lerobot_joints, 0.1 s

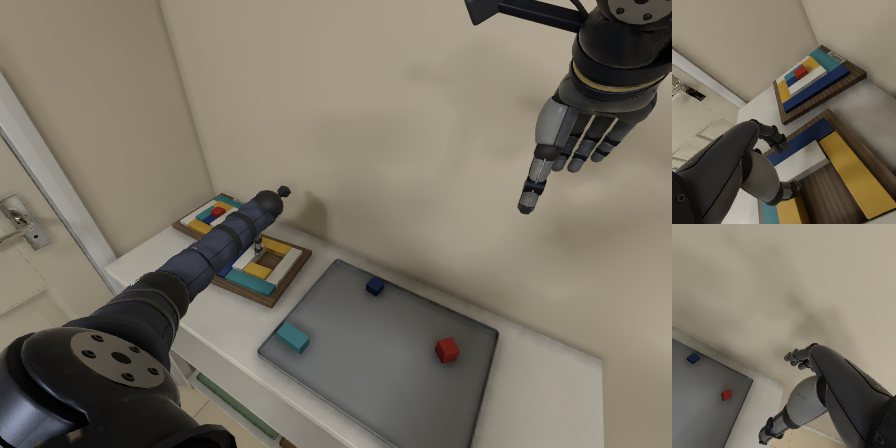R joints 114 9 -77 90 -103 100 -102, 506 55 1302, 0 0 -100, 100 0 0, 96, tips 15 -12 123, 21 106 124, 4 106 125, -13 107 122, -28 104 102. L joints 28 48 -15 63 11 -91 93, 486 645 864, 0 2 -100, 22 -97 -2, 47, tips 15 -16 125, 24 -77 126, 7 -78 125, -10 -39 64, -22 -39 59. Torso joints 769. Base. Camera 119 52 1491, 62 47 -64, 60 -80 0
{"right_j1.pos": 114.2, "right_j2.pos": 8.7, "right_j3.pos": -77.3, "right_j4.pos": 89.8, "right_j5.pos": -102.8, "right_j6.pos": 100.4, "right_j7.pos": -101.5, "right_grip.pos": 100, "right_thumb_x.pos": 14.9, "right_thumb_y.pos": -12.0, "right_thumb_z.pos": 123.1, "right_index_x.pos": 21.1, "right_index_y.pos": 105.6, "right_index_z.pos": 124.2, "right_middle_x.pos": 3.9, "right_middle_y.pos": 106.3, "right_middle_z.pos": 125.3, "right_ring_x.pos": -12.5, "right_ring_y.pos": 106.7, "right_ring_z.pos": 121.6, "right_little_x.pos": -28.2, "right_little_y.pos": 104.4, "right_little_z.pos": 102.2, "left_j1.pos": 28.0, "left_j2.pos": 47.5, "left_j3.pos": -15.1, "left_j4.pos": 62.7, "left_j5.pos": 10.7, "left_j6.pos": -90.5, "left_j7.pos": 92.6, "left_grip.pos": 49, "left_thumb_x.pos": 14.6, "left_thumb_y.pos": -15.6, "left_thumb_z.pos": 124.5, "left_index_x.pos": 23.9, "left_index_y.pos": -77.3, "left_index_z.pos": 125.7, "left_middle_x.pos": 6.6, "left_middle_y.pos": -77.7, "left_middle_z.pos": 125.2, "left_ring_x.pos": -10.0, "left_ring_y.pos": -39.4, "left_ring_z.pos": 64.0, "left_little_x.pos": -21.6, "left_little_y.pos": -39.0, "left_little_z.pos": 58.9, "t1.pos": 768.6, "forward.pos": 0.0, "left.pos": 0.0, "turn_left.pos": 0.0}

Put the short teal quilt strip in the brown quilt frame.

{"right_j1.pos": 114.2, "right_j2.pos": 8.7, "right_j3.pos": -77.3, "right_j4.pos": 89.8, "right_j5.pos": -102.8, "right_j6.pos": 100.5, "right_j7.pos": -101.5, "right_grip.pos": 100, "right_thumb_x.pos": 14.9, "right_thumb_y.pos": -12.0, "right_thumb_z.pos": 123.1, "right_index_x.pos": 21.1, "right_index_y.pos": 105.6, "right_index_z.pos": 124.3, "right_middle_x.pos": 3.9, "right_middle_y.pos": 106.3, "right_middle_z.pos": 125.3, "right_ring_x.pos": -12.6, "right_ring_y.pos": 106.7, "right_ring_z.pos": 121.6, "right_little_x.pos": -28.2, "right_little_y.pos": 104.3, "right_little_z.pos": 102.2, "left_j1.pos": 21.0, "left_j2.pos": 50.3, "left_j3.pos": -13.1, "left_j4.pos": 74.5, "left_j5.pos": 13.4, "left_j6.pos": -92.7, "left_j7.pos": 91.4, "left_grip.pos": 49, "left_thumb_x.pos": 14.7, "left_thumb_y.pos": -15.4, "left_thumb_z.pos": 124.5, "left_index_x.pos": 23.8, "left_index_y.pos": -77.5, "left_index_z.pos": 125.7, "left_middle_x.pos": 6.6, "left_middle_y.pos": -77.8, "left_middle_z.pos": 125.2, "left_ring_x.pos": -10.0, "left_ring_y.pos": -39.6, "left_ring_z.pos": 65.7, "left_little_x.pos": -21.0, "left_little_y.pos": -39.6, "left_little_z.pos": 58.6, "t1.pos": 768.5, "forward.pos": 0.0, "left.pos": 0.0, "turn_left.pos": 0.0}
